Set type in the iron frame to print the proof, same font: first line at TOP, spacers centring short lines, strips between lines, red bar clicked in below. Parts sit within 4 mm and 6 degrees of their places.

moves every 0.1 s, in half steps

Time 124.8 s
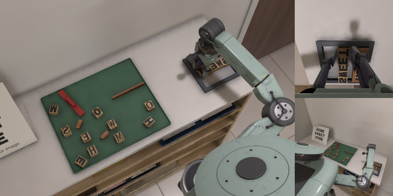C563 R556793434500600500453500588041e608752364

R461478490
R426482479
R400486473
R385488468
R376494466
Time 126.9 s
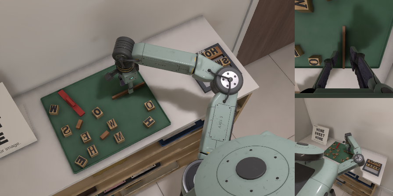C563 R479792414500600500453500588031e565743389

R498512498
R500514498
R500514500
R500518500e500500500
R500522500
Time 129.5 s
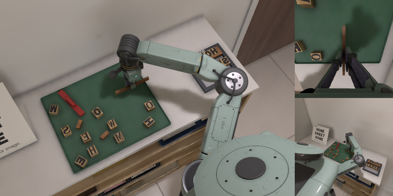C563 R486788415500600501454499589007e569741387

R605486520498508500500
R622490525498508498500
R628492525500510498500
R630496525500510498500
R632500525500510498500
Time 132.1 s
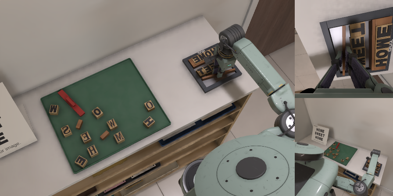C563 R574797432500600500468500595007e616750353

R496504509500472500500
R496504509500480500500
R495504507500490500500
R497502505500496500500
hold
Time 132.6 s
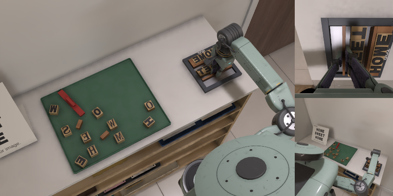C563 R573798434500600500453500588007e615751355

hold
hold
R500500500500500500510
R500500500500500500506
hold
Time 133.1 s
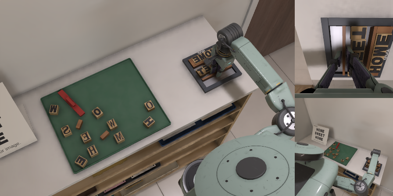C563 R573798434500600500453500588013e615751355

hold
R502496500
R502488500
R502484500
R500484498
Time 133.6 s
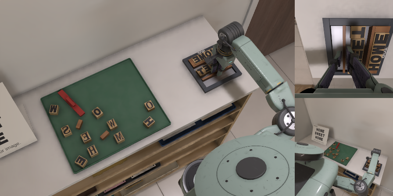C563 R573796434500600500453500588013e615750355

R502486491
R509492484
R512498481
R511504483
R508504490
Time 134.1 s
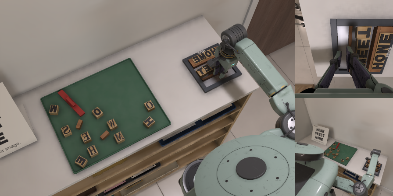C563 R575795429500600500453500588013e617750351

R503502497
hold
hold
R500500500500500500487
hold
hold
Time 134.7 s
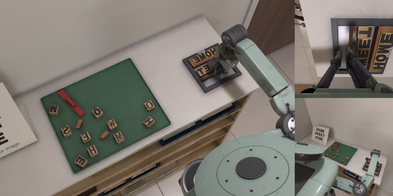C563 R576795429500600500453500588007e617750351

hold
hold
hold
R500506500
R500518500
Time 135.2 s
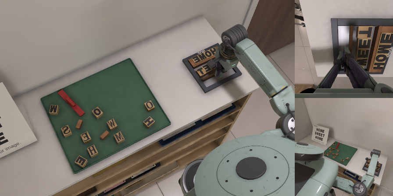C563 R576795429500600500453500588000e617750351

R500524500
R500522500
R497514505
R491506514
R488502519
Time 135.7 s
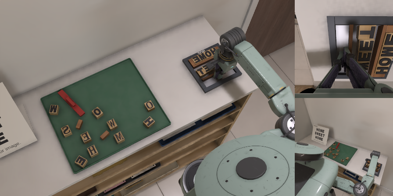C563 R575800431500600500453500588000e617752352

R490502521
R490500519
R491500516
R493500514500500500500
R494500511
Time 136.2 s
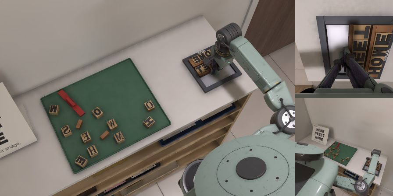C563 R572800436500600500453500588000e614752357

R495500507
R497500505
R498496502
R502492498
R503484495
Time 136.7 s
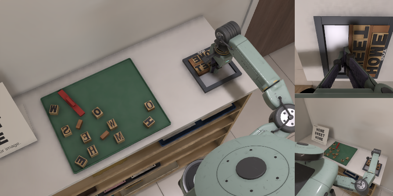C563 R572799437500600500453500588000e613752358

R503474495
R502472498
R500474500
R500482500
hold
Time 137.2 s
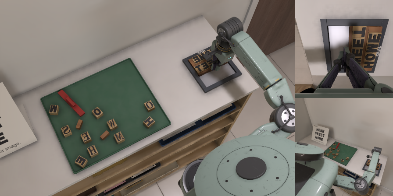C563 R572793436500600500453500588000e613749357

hold
hold
R491494496500500500525
R479488486500498500500
R452484469500496500500
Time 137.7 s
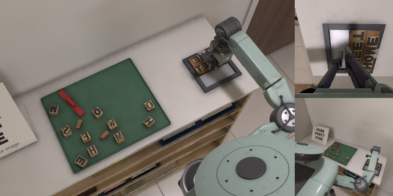C563 R570791435500600500453500588006e613748357

R426486453500494500500
R405486439500492500500
R396488435500492500500
R391492430498490500500
R391494430498490500500
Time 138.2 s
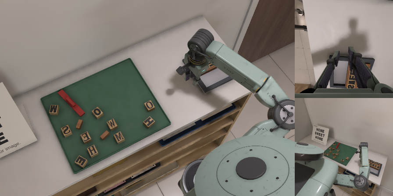C563 R545788419501600501446500584025e610743358

R389496430498490502500
R393498431498492502500e462478531
R391500430498492500500e452472535
R389500430498490500500
R391502432498490502500e439504556
